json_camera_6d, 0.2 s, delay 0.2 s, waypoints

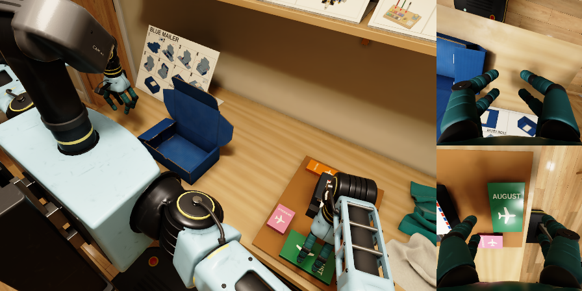R 246 241 644, -2 69 72, -55 59 -59, 104, tips 18 -60 131, 19 60 131, -19 60 132, -19 -61 132. L -346 -143 939, -2 69 72, -92 -29 25, 34, tips 18 25 131, 19 -25 131, -19 -25 131, -19 24 131. Base. Camera 743, 2 -69 -72
{"right": {"position": [0.246, 0.241, 0.644], "rotation": [0.835, 0.411, -0.367, -0.550, 0.595, -0.586], "gripper": 0.104, "thumb": [0.018, -0.060, 0.131], "index": [0.019, 0.060, 0.131], "middle": [-0.019, 0.060, 0.132], "ring": [-0.019, -0.061, 0.132]}, "left": {"position": [-0.346, -0.143, 0.939], "rotation": [-0.386, 0.658, -0.647, -0.922, -0.293, 0.253], "gripper": 0.034, "thumb": [0.018, 0.025, 0.131], "index": [0.019, -0.025, 0.131], "middle": [-0.019, -0.025, 0.131], "ring": [-0.019, 0.024, 0.131]}, "base": [0.000, 0.000, 0.000]}

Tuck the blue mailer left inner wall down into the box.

{"right": {"position": [0.240, 0.239, 0.640], "rotation": [0.826, 0.415, -0.381, -0.563, 0.590, -0.579], "gripper": 0.105, "thumb": [0.018, -0.060, 0.131], "index": [0.019, 0.060, 0.131], "middle": [-0.019, 0.060, 0.132], "ring": [-0.019, -0.061, 0.132]}, "left": {"position": [-0.353, -0.143, 0.938], "rotation": [-0.394, 0.657, -0.643, -0.919, -0.296, 0.260], "gripper": 0.034, "thumb": [0.018, 0.024, 0.131], "index": [0.019, -0.024, 0.131], "middle": [-0.019, -0.024, 0.130], "ring": [-0.019, 0.024, 0.131]}, "base": [-0.092, 0.092, -0.031]}
